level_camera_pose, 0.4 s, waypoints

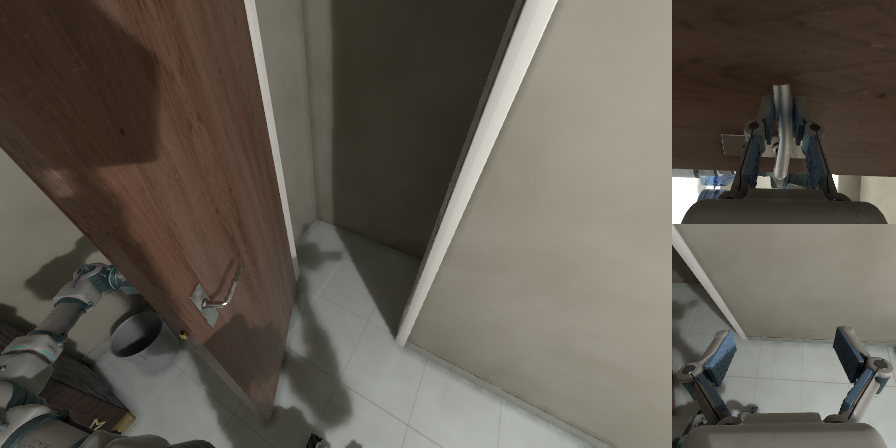R 537 444 11, 37 49 79, 91 -1 -42, 96. L -412 557 411, 99 1 10, 0 -100 2, 18. Base. Head 24 43. Camera 1577, 0 68 73, 100 0 0
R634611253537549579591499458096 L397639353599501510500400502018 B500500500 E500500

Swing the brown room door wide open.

R635611252537549579591500458096 L397638352600500510500400500000 B473535479
